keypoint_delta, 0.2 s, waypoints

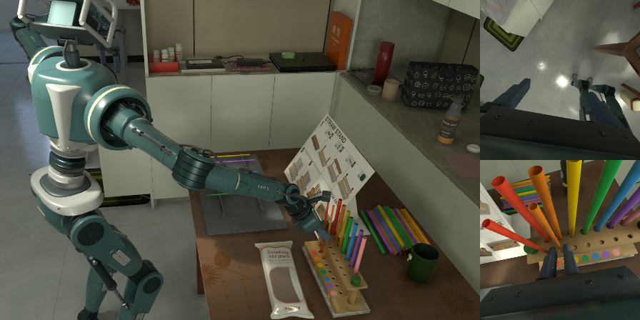R 292 873 1030, 64 76 12, 20 -1 -98, 14. L -517 670 1821, 0 100 0, 66 0 -75, 110. Base. Camera 1766, 2 52 85, 100 -4 0

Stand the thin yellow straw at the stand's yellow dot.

R468496506498501499501498500 L499500500 B500500500
